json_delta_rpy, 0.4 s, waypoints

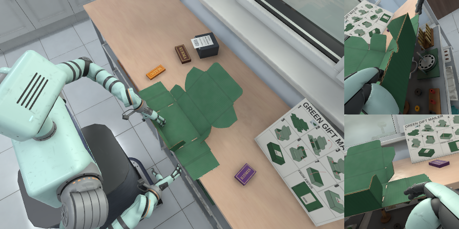R 304 -170 37, 38 78 -50, 90 -43 0, 81, tips 13 -18 99, 18 97 100, 3 98 101. L 375 65 12, 1 -1 -100, -66 75 -2, 81, tips 13 11 102, 18 -90 104, 4 -92 104. Base. Camera 219 -423 1021, 23 42 -88, 84 -54 -4

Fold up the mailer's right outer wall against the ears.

{"right": {"position": {"x": 4.4, "y": 9.9, "z": -52.3}, "rotation": {"roll": 0.0, "pitch": 0.1, "yaw": -1.4}, "thumb": {"thumb_x": 0.0, "thumb_y": -0.2, "thumb_z": -0.1}, "index": {"index_x": -0.1, "index_y": -0.2, "index_z": 0.3}, "middle": {"middle_x": 0.0, "middle_y": 0.3, "middle_z": -0.3}}, "left": {"position": {"x": -0.7, "y": 0.3, "z": -3.7}, "rotation": {"roll": 0.7, "pitch": 0.9, "yaw": -0.1}, "thumb": {"thumb_x": 0.0, "thumb_y": -1.5, "thumb_z": 1.0}, "index": {"index_x": 0.1, "index_y": -1.3, "index_z": -0.7}, "middle": {"middle_x": 1.0, "middle_y": 6.2, "middle_z": 2.2}}, "base": {"forward": -0.1, "left": 0.1, "turn_left": 0.0}}
